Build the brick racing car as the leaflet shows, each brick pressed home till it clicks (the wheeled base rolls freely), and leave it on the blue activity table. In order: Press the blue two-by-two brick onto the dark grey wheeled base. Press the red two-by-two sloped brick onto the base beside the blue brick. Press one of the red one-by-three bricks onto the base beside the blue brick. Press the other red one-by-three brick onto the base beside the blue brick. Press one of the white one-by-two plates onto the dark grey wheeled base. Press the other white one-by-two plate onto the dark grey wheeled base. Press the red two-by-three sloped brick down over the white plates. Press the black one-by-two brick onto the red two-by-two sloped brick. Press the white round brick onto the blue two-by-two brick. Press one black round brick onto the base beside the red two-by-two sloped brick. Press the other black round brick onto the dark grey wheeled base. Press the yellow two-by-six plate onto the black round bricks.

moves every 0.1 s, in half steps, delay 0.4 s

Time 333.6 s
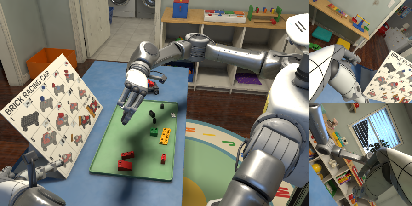C534 R482608390458570443510441420013t515529634i516572636m507547580r489543571e550603507 L432618352503540592596474508103t509510633i525388635m506387635r489387631e516654298

R487514472514546499500e488458464
R488522477524546499500e484460452
R482540499526550491500e482474449
R470556527520556480500e484494457
R473568547519558471500e484506462
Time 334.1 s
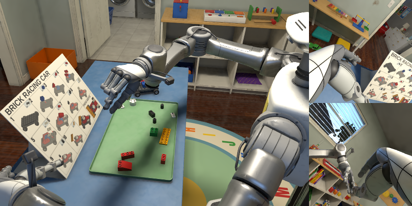C534 R473600388445565448471427438013t515529634i516572636m507547580r489543571e549595505 L433618352503540592596474508103t509510633i525388635m506387635r489387631e516654298

R484576556518556467500e484512462
R500580557520550463500e486514463
R516578555523544463500e487516465
R530572550526538464500e488514467
R538564544525532467500e489512468
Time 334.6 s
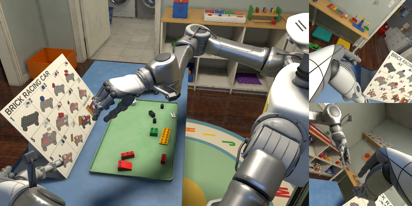C534 R466616396445583492430449451013t515529634i516572636m507547580r489543571e545595495 L432618352503540592596474508103t509510633i525388635m506387635r489387631e516654298

R541554539525528469500e491506472
R539544533523522473500e491510472
R537532527519516476500e493508478
R531522519516512481500e495502479
R522514513511508487500e497498485
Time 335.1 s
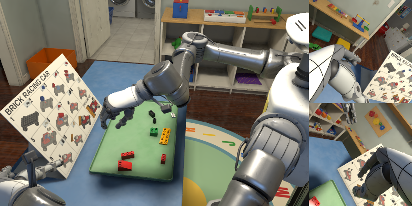C534 R474635410476594523406483471013t515529634i516572636m507547580r489543571e543599489 L433618352503540592596474508103t509510633i525388635m506387635r489387631e516654298

R512508506507504492500e498496491
Re498496491
hold
hold
R503512500t500499500i500501500
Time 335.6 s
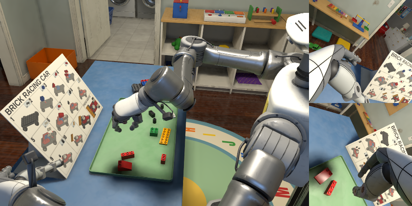C534 R481640415492593535402499478013t515529634i516572636m507547580r489543571e542601486 L433618352503540592596474508103t509510633i525388635m506387635r489387631e516654298

R503526500t500496500i500504500
R503538500t499493500i500508500
R504544502t498490500i499510500
R504550502t498489500i499511500
R501552502500500503500t499491500i500508500
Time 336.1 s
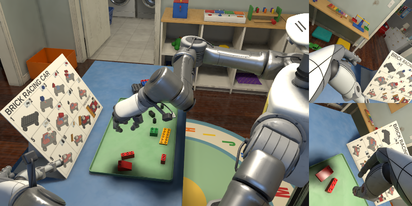C534 R481643415493593536402500479015t515528634i517573636m507547580r489543571e542602486 L433618352503540592596474508103t509510633i525388635m506387635r489387631e516654298

R501546502
R503540500
R503532500
R503524500
R503512500
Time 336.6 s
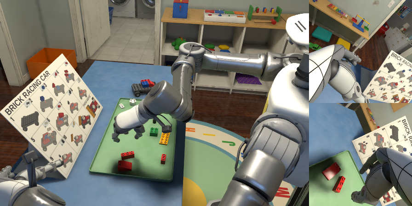C534 R481654415492593536402500479035t513515634i516586636m507547580r489543571e542610487 L433618352503540592596474508103t509510633i525388635m506387635r489387631e516654298

hold
R503502500
hold
R503504500
R503516500
